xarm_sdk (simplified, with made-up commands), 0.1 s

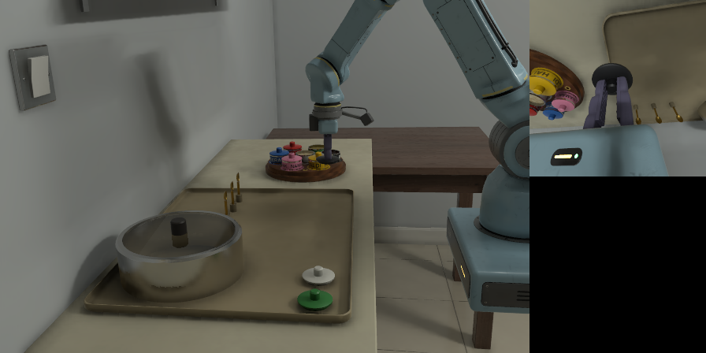R 457 -144 111, 1 2 -100, -12 99 1, 15. Base. Camera 369 1107 457, 18 -94 -30, -98 -18 -5
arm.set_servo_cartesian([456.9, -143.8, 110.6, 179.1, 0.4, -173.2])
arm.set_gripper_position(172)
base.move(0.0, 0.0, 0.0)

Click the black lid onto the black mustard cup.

arm.set_servo_cartesian([458.3, -198.8, 112.6, 179.6, 0.4, -173.2])
arm.set_gripper_position(0)
base.move(0.1, -0.2, 0.0)
